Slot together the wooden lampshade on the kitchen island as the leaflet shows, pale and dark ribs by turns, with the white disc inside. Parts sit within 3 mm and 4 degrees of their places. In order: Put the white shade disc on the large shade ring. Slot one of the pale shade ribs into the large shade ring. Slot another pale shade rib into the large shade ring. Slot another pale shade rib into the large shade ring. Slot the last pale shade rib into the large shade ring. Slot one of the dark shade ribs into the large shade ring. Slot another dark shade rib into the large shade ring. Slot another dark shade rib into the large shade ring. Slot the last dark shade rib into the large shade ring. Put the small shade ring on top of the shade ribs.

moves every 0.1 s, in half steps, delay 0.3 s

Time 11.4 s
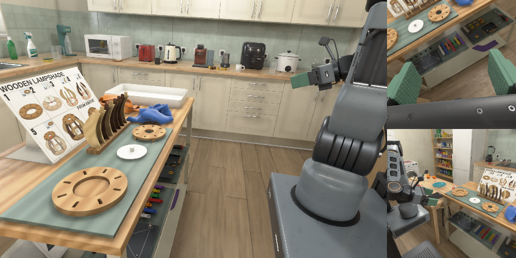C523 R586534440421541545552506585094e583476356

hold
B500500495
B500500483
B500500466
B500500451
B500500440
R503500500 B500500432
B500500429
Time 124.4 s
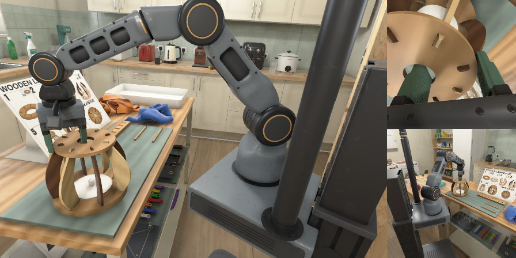C523 R422572379500600500415500447064e502496389

hold
R500500500500500500511
hold
hold
R501500501
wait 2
R500490500
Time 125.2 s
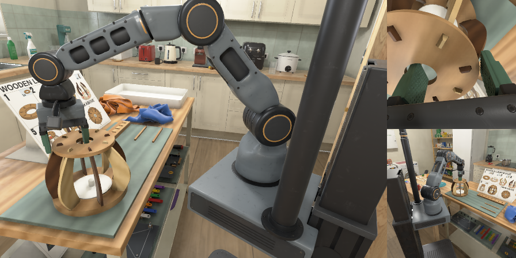C523 R422573379500600500415500447075e502496389

R500470500
R500450500500500506500
R500436500499500514500
R503432500497500524500
R508438500495500534500
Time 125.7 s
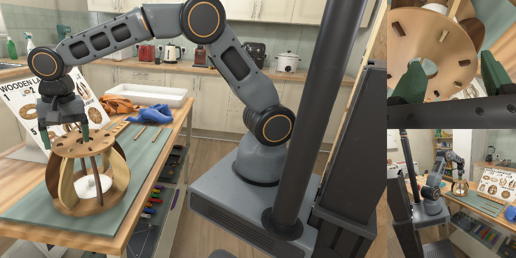C523 R422568379499600500415499447075e503495389

R513448502495500537500
R518454502495500537500
R528458504496500538500
R542460505495500539500
R553464506494500535500
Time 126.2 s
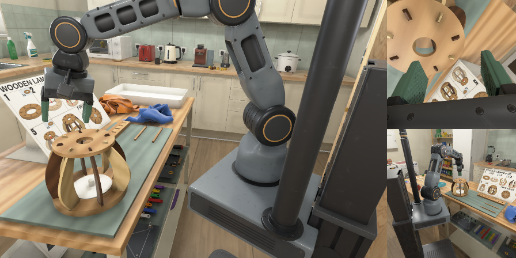C523 R424552379473596497419475447075e517485391

R559472509497500527500
R549482507498500518500
R527492503500500508500
hold
hold
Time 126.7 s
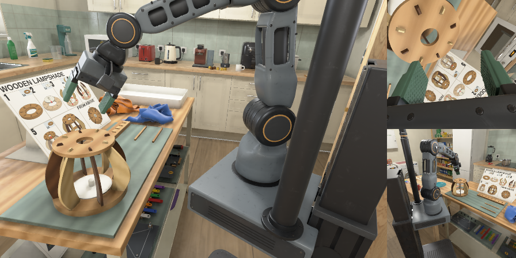C523 R436544381446584493430451449075e542476394

hold
hold
hold
hold
hold
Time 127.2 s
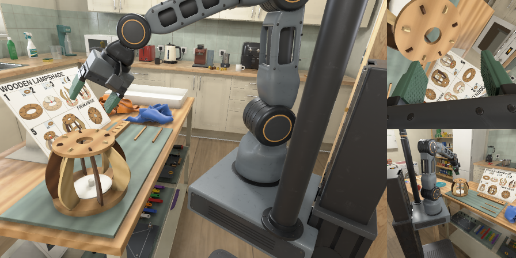C523 R439543381443582493432448449075e547476395

hold
hold
hold
hold
hold
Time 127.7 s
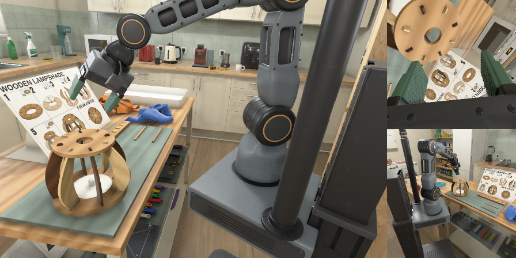C523 R439543381443582493432448449075e547476395

hold
hold
hold
hold
hold
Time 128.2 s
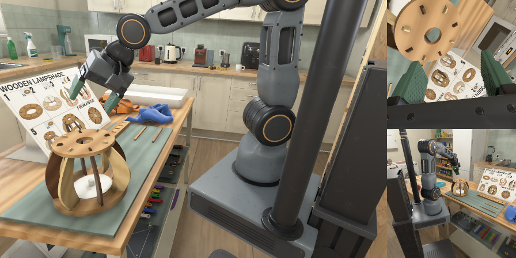C523 R439543381443582493432448449075e547476395

done
